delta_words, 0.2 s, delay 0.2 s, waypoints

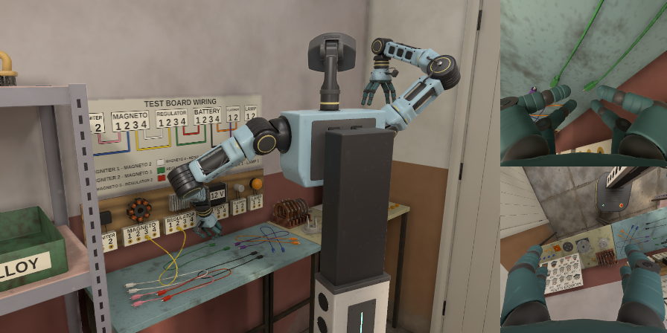R 540 67 1531, 0 100 0, -93 0 -38, 112, tips 19 -66 131, 19 66 131, -19 66 131, -19 -66 131. L -172 632 1441, 13 94 33, -93 0 36, 29, tips 19 23 109, 19 -23 109, -19 -18 131, -19 18 131. Base. Camera 692, 0 22 98, 100 1 0

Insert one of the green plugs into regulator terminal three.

R right 0 tipaway 0 L left 5 down 20 away 5 open 1t500501500i500499500m500500500r500501500 B500500500
